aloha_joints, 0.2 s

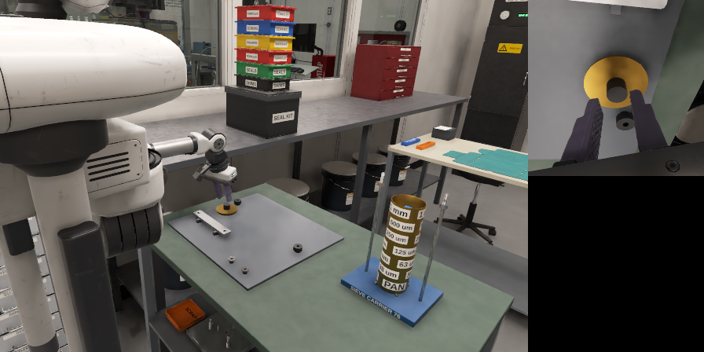R joints -80 86 88 90 100 78 157, 753 335 913, 25 6 -97, -22 98 0, 28. Torso joints 668. Base. Camera 8 -515 1440, 69 62 -37, 68 -73 4
[-1.400, 1.495, 1.544, 1.569, 1.746, 1.356, 2.748, 0.26, 0.668, 0.000, 0.000, 0.000]

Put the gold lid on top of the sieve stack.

[-1.397, 1.490, 1.547, 1.567, 1.752, 1.352, 2.747, 0.26, 0.666, 0.000, 0.000, 0.000]
